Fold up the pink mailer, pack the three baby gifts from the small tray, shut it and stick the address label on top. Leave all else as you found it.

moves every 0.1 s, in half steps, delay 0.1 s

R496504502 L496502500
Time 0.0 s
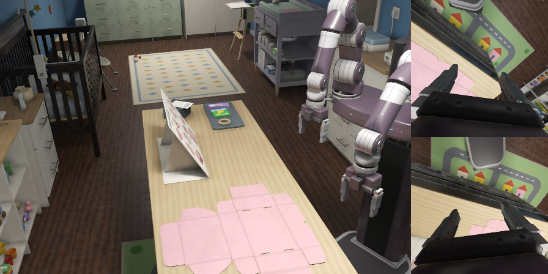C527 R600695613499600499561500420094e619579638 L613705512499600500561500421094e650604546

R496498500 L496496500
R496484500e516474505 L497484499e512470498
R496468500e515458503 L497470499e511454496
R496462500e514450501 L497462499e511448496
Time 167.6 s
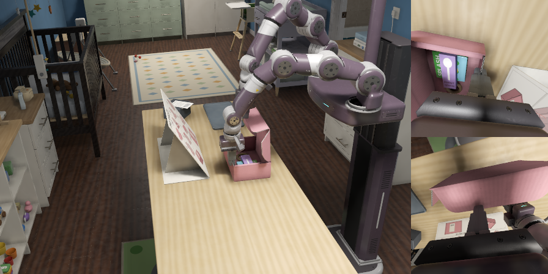C527 R536688646492600499514500401000e580581672 L519726619498599513401500486003e567619610

R477494508498498501500
R455462518497494499510 L500500500500498500526
R462472551492488498507
R477498583486480496500 L500498500
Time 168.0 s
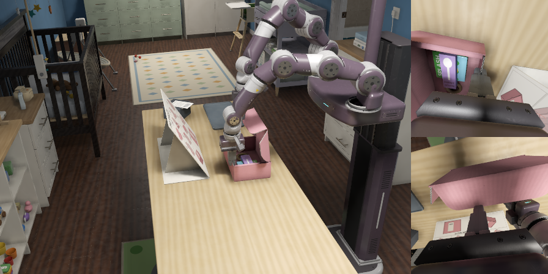C527 R530687648492600497516499401006e578582674 L519726619498599513401500485003e567619610

R485508597484478495504 L504476498501500502500
R490510599485478494506 L507452492503498501500
R494510597485476494500 L517442472504488498500
R501510593485476497520 L529446452506476494500
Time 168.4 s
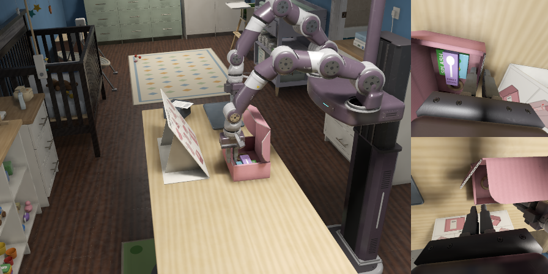C527 R526688668497599485531487406010e573581688 L519721618497599514401500484029e569614609

R528512580486474499500 L537458443508468493500
R559514566486474499527 L540468439508464493500
R581514544486474503500 L540472439510464492500
R591514521487476505528 L541474441509464491500
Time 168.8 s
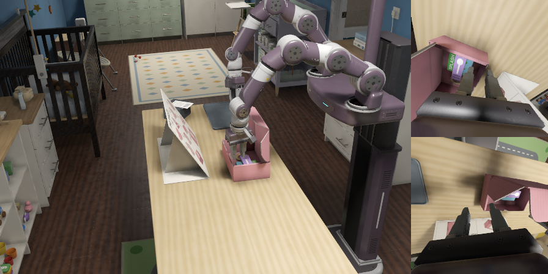C527 R531690686503596473548475416057e572581702 L526710606497598519407504463029e574603600

R579510482491482505500 L543476442507466492500
R557506446495486503509 L544476446507466492508
R531502435 L549476457509464491500
R508500443 L556476469509464491518
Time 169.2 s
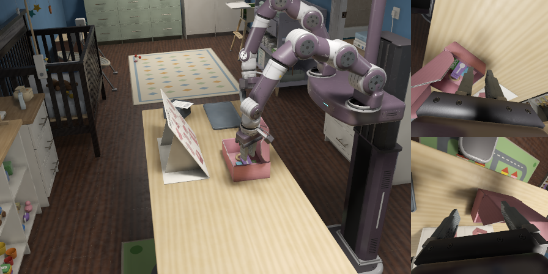C527 R547692684504594466561471426094e578578703 L535704594496597524421512440030e579596591

R501500468 L566476487509466491500
R501502490 L574474503509466491514
L579474511508466489500
L577476519509468488522
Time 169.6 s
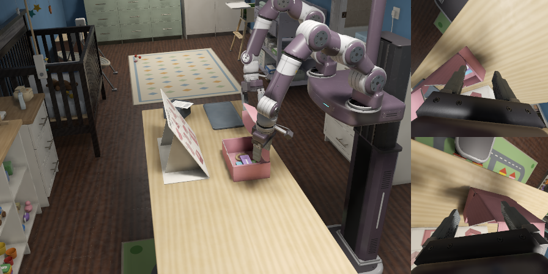C527 R548692676505594467561471426094e578578698 L548698590495595530441521422062e588587587

L558480543508472489500
L531484565505478493510
L506490570504488495500
L489494559
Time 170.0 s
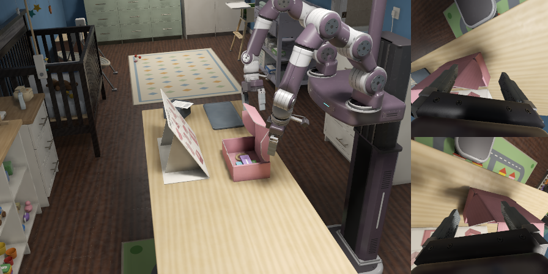C527 R548692676505594466561471426094e578578698 L560693598494594533461528412094e595579590

L491498534
hold
L503502501
hold
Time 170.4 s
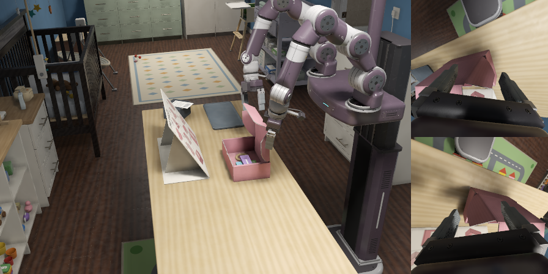C527 R548692676505594466561471426094e578578698 L559692606495594534463530412094e594578595

L501502502
hold
R502502495 L499502507
R502502483 L498502517
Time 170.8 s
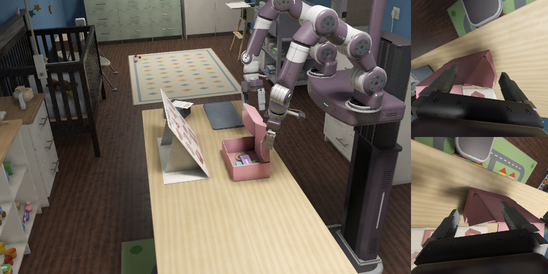C527 R548692676505594466561471426094e578578698 L559692606495594534462530412094e594579595

R503502469 L494502531
R504502457 L491502542
R504502450500498500500 L490504549
R503502448 L488504550500498500500
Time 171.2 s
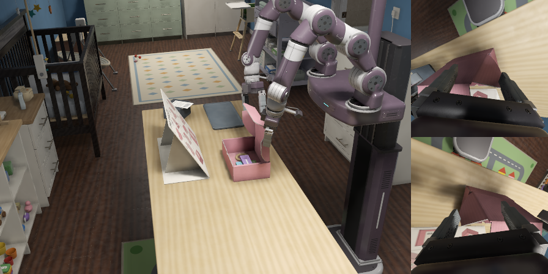C527 R548692669505594467561471426094e578578694 L557692613495594534462530412094e593579599

R496506452 L485506543
R490512460 L479512532
R477522471 L469524519
R468532483 L464534506
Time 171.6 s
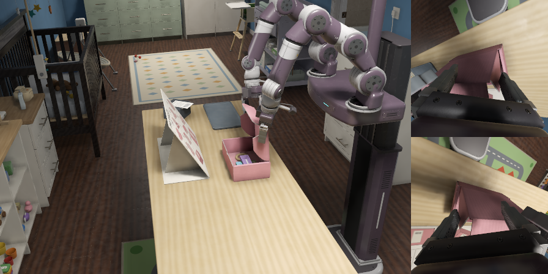C527 R547693659505594467562471427094e577580688 L553694622495594533463529412094e590580605

R464542492 L464542497
R466546496 L468546495
R473548497 L472548495
R477550496498500501500 L477550495
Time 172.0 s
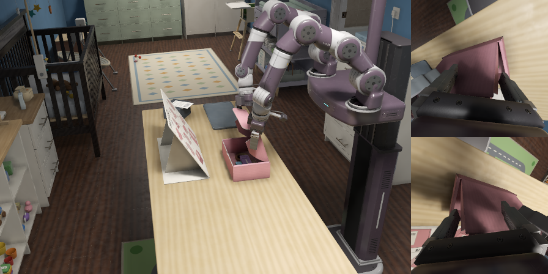C527 R539702656506594467562471427094e570589685 L545702622495594534463530412094e582589604

R483554498 L485554497
R491558500 L493558499
R499546510 L501546493
R499522523 L505522477
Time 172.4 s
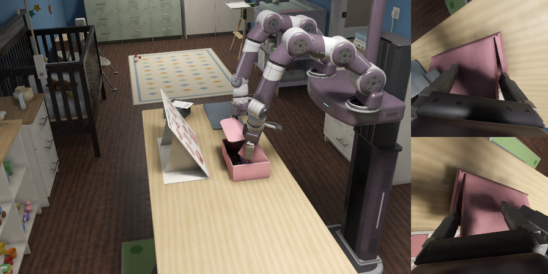C527 R535713655506594466562470427094e564599684 L541713621495594534463530412094e576599604

R498506526 L506504474
hold
hold
hold
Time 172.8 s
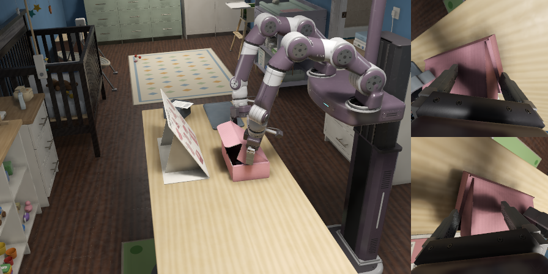C527 R535715659505594466562470427094e562601687 L541715617495594534463530412094e576601601

L499486489496508502500
L499466478491516505500
L498450476488524507500
L496438477486530508500
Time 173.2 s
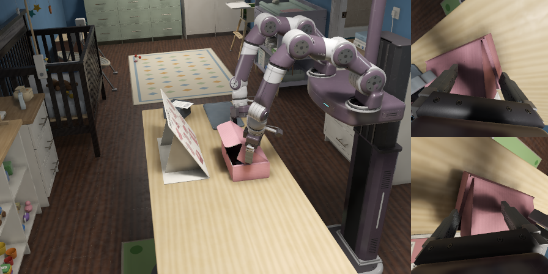C527 R535715659506594466562470427094e562601687 L541712615495595532457527414094e578598600

L495434482486532508500
L494436489486532508496
L491438496486534508500
L488444502486534508500
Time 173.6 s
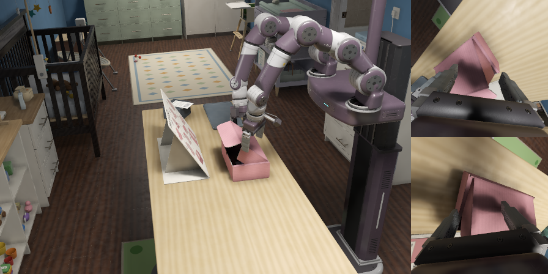C527 R535715659505594466562470427094e562601687 L539697611495597523437515424090e584587602

L481464515486534508500
L474484528487534505496
L468500541487532505500
L462510548487532505500
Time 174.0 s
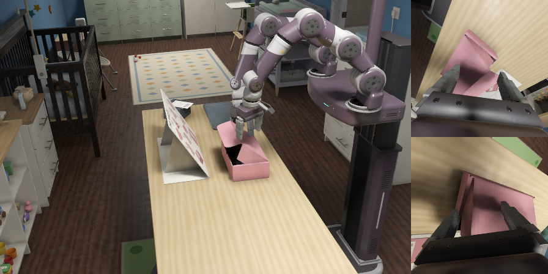C527 R535715659505594466562470427094e562601687 L535688614494599514418503443086e586583607

L463516550487534505500
L467520548487534505500
L474530539487534505500
R506498503503502501500 L481542531487532505500
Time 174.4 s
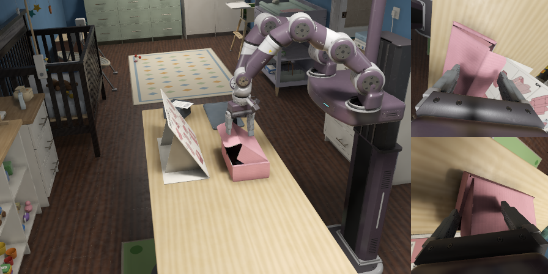C527 R535715659505594466562470427094e562601687 L527691625494600505406496466086e582589616

R532476517506512503500 L491554521491524505500
R558456527511522508500 L498558513495516503500
R569458517516528509500 L503536505
R566474500516530509500 L507516501
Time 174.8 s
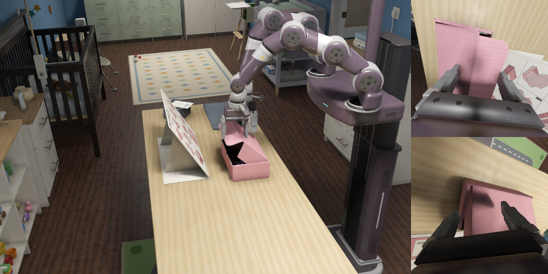C527 R540710663500595470556475421094e568593687 L523702630492600499401492485086e577597621

R555496479517528511500
R543516463517528511500
R539526456517528511500
R538528452516528512500
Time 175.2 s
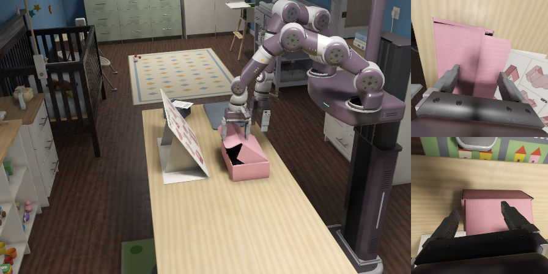C527 R552708659486598484537490408094e581588679 L524703630492600499401492485086e577598622

R537532450516528512500
R530542454516526512500 L504504498
R508564468509516509500 L508514498501500497500
R489578483503508505500 L513526499501500493500
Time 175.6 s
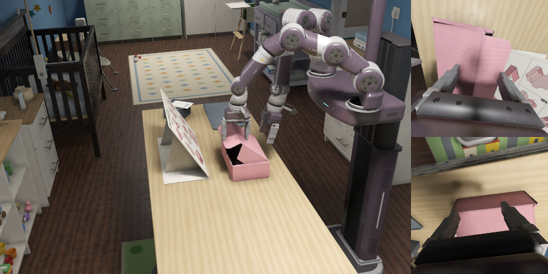C527 R559715648475597501516505401094e588594662 L524704630492600499401492485086e577598622

R483560494 L520532503501500493500
R487532498 L525534504500500496500
R496512500 L531534506502500495500
L528534505501500493500
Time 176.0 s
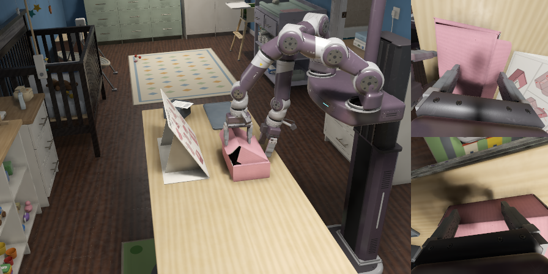C527 R557728645474596504513507401094e585607657 L527709630496600499401496485086e575601622

L520532503
L512528500501500497500
L502526499
L496528497
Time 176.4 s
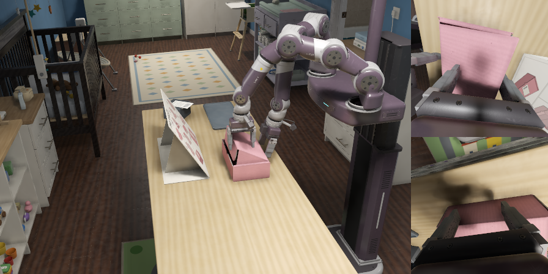C527 R557728645474596503513507401094e585607657 L531715631500600500401500485087e574605623

L490526499
L485526497499500503507
L482524496
L484522495
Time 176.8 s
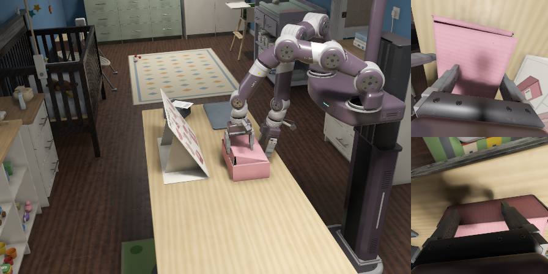C527 R557728645473596503513507401094e585607657 L528718631502600500401502485094e572610622

L485518497
L490516499
L493512499
hold
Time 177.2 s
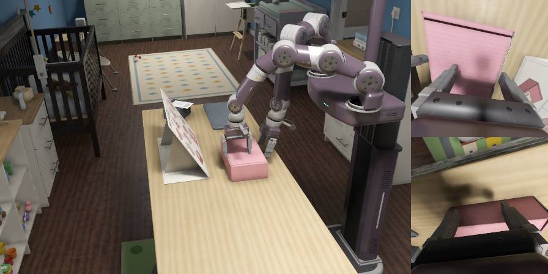C527 R556728645473596503513507401094e585607657 L526722630501600500401501485094e570614622

hold
R506492503503498501480e508484502
R513478507505496502460e516474505 L496500502499500503494
R518464515508494502460e519458506 L493480499e499494503
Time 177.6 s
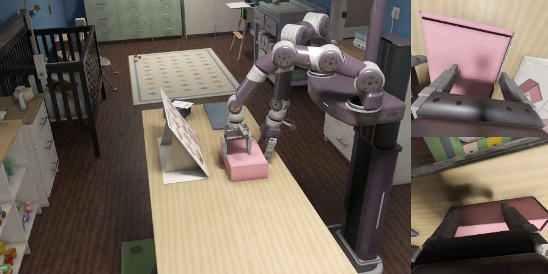C527 R557727645473596504513507401085e586606657 L526722630501600500401501485094e570614622

R514456529512490505482 L492456498499498503490
R496458559518484508500 L496448493503486501500
R475466587524478510500 L503456489507474496492
R464472600525478509500 L505472488508466493500
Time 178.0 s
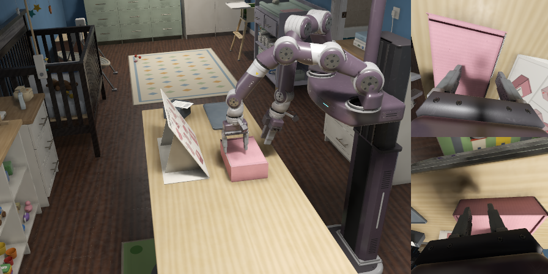C527 R558717653469594510521517404037e589598661 L524715629500600501402501481078e572609621

R460474602525478509500 L505488488508466493493
R457474601526478511500 L508494486508466493500
R456476599526480511500 L510494485508466493492
R452482595525480512500 L511494487509466495500
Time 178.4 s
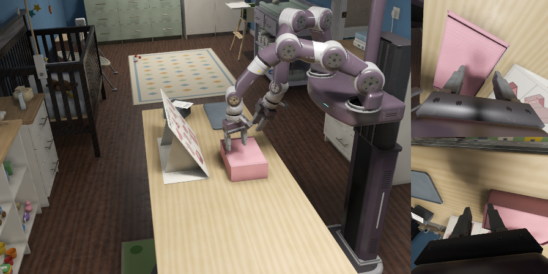C527 R549711674460589520536536414037e586593672 L525710626504600508410507456063e572606616

R444486593524482510500 L509496488509466495493
R437492589521484509500 L509496488510466492500
R433500585518486508500 L508496486510466492493
R429502582518486508500 L508494486508466493500
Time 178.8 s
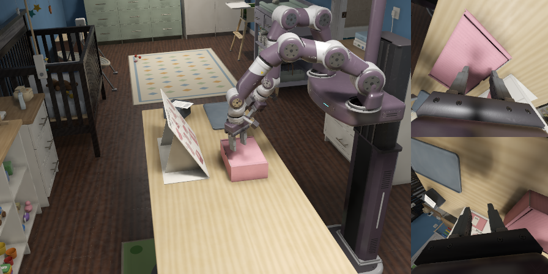C527 R536707695451582528544552427037e580594684 L527709623506599516426515435048e573605612

R428502581516486509500 L508494486508466493492
R430502580516486509500 L509494488509466495500
R431502581516486509500 L509494488509466495493
R428502581516486507500e482526555 L508494486508466493500e503492489
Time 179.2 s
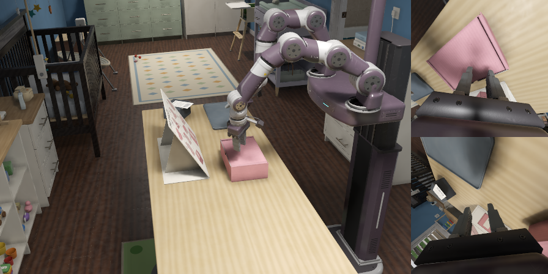C527 R520708713443576532549563439037e572599696 L528707620505597524446523419033e574603607

R428502581516486507500e496514530 L508494486508466493493e500486479
R430502580516486507500e484532550 L507494487511466494500
R430502580516486509500e476532552 L508496486511466494492
R430504580516486509500 L508496486508466493500
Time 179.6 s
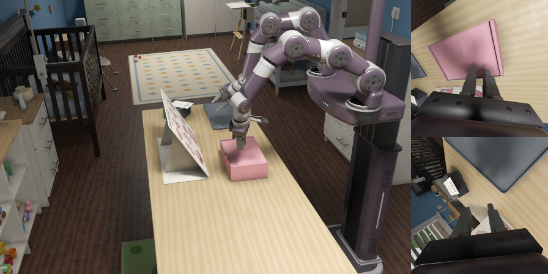C527 R504708731436569534551571452037e568606708 L530706617502595531471530409019e574600603

R428500581516486507500 L507492484508466493496
R428500581516486507500 L508492486508466493500
R432502576516486507500 L508496486508466493495
R445502562513488507500 L508496489507472496500
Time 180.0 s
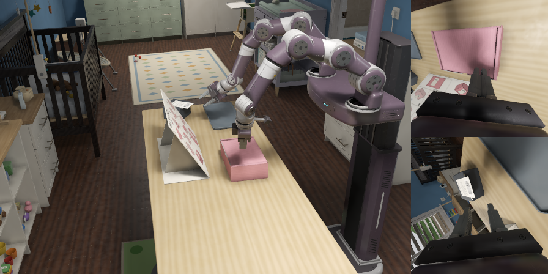C527 R487708748429561535552579467037e564615719 L531704614498593537498537407004e576598599

R461500546510492506500 L504496491505480497500
R479498525506496503500 L503500494504490498500
hold
hold
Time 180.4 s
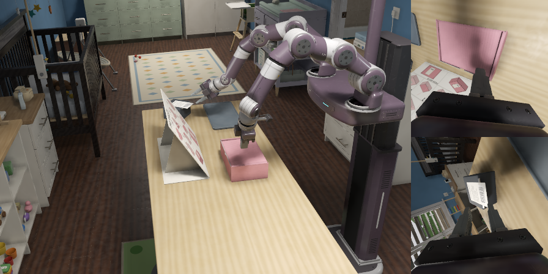C527 R478708759425556535551583476037e562622725 L531703613494591540513540410000e578597596

hold
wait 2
L504502498
R501500497 L505502497
hold
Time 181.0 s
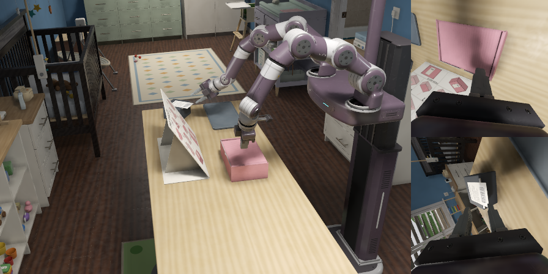C527 R478708759425556535551583477037e562622725 L532703613494591540513541410000e578597596

R502500499
hold
hold
R502508504504500507500
R503518505506500515500
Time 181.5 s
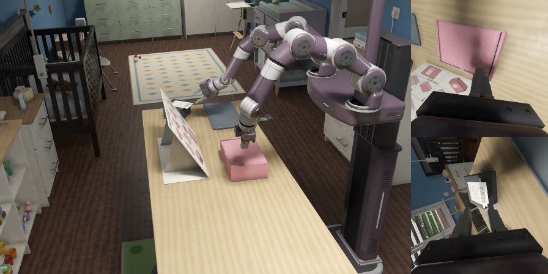C527 R478708759425556535551583477037e562622725 L532703612494591540513541410000e578597596

R504526507510500522500
R502530508513500527500
R501534511515500531500
R497534511515500531500
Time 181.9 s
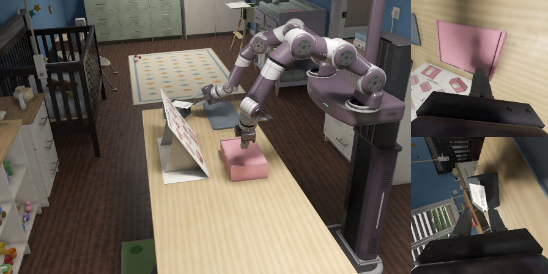C527 R478714761418542538538591483037e562633726 L532703612494591540513541410000e578597596

R486534512513502527500
R475530516511502524500
R470520516507500517500
R471508514
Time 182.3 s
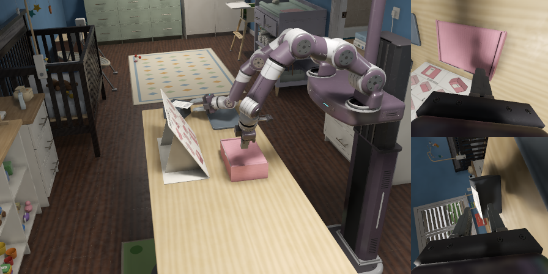C527 R474721764411521542519598491037e562653726 L532703612494591540513541410000e578597596

R476500511
R484498509
R493500504
hold
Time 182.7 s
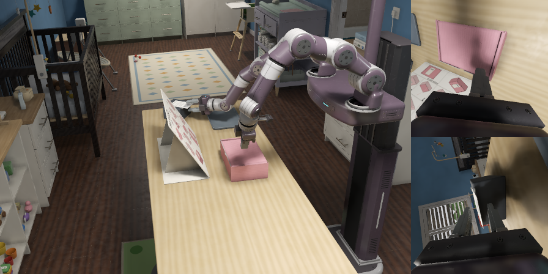C527 R468722767411517542516598492037e562660727 L532703612494591540513541410000e578597596

hold
R502500499500500500482
hold
hold
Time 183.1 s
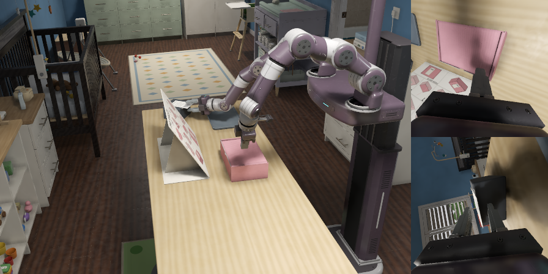C527 R468722767411518542516598492023e562661727 L532703612494591540513541410000e578597596

hold
R502500499500500500481
hold
R502508499
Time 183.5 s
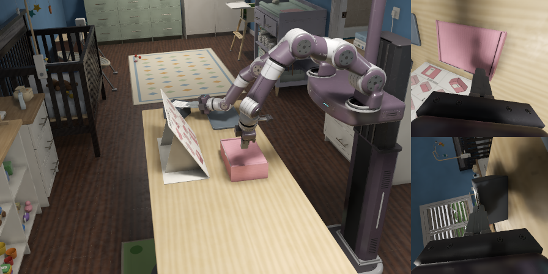C527 R468720767411517542515599493000e562660727 L532703612494591540513541410000e578597596

L500502500
hold
hold
R500502500497500490500
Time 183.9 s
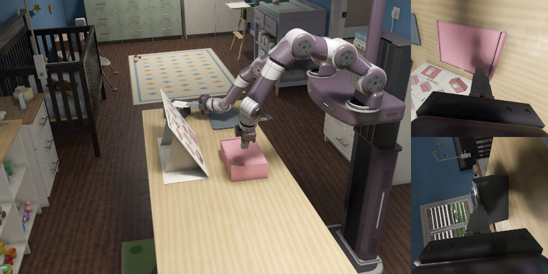C527 R468720767411516542514599493000e562660727 L532703612494591540513541410000e578597596

R498492501494500485500
R494478501492500482500
R490460503492500482500
R485444506494500485500
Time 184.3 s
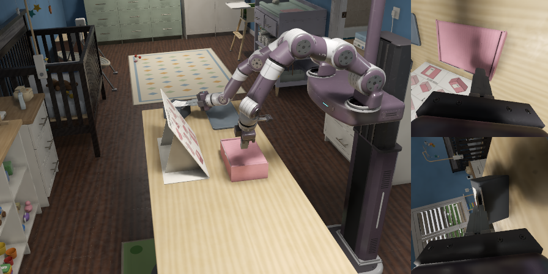C527 R467717767413528541526596488000e561652728 L532703612494591540513540410000e578597596

R485438506495498491500
R489434497499494498500
R495436487500488504500
R505454472505482513500
